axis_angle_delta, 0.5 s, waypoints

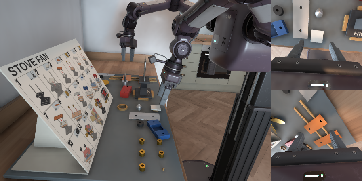R 552 -245 128, 0 28 -96, -58 -78 -23, 70. L 390 149 71, 22 0 -97, 0 -100 0, 70. Base. Camera 499 789 381, 0 -91 -40, -100 -2 5

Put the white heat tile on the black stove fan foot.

right position: -0.1 0.0 -1.9; rotation: 0.00 -0.27 0.96 39.6; gripper: 6.2
left position: 0.0 0.0 -0.1; rotation: -0.20 -0.09 -0.98 0.5; gripper: 5.4
base: 0.0 0.0 0.0
